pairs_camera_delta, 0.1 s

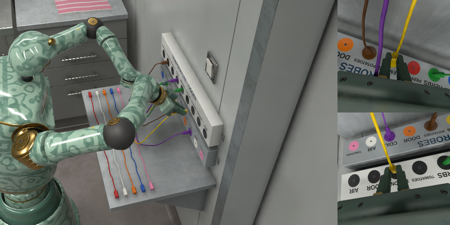R 50 -8 1542, 66 38 65, -29 -67 69, 13. L -13 -48 1756, 68 43 59, -31 -56 77, 13. Base. Camera 1269, 5 -72 -69

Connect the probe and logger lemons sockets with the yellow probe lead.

R: position x=+5 y=+0 z=+3 rotation rx=+0.0 ry=-0.4 rz=-0.3 grip=-13 | L: position x=+5 y=-1 z=+3 grip=-13 | base forward=+0 left=+0 turn_left=+0.0
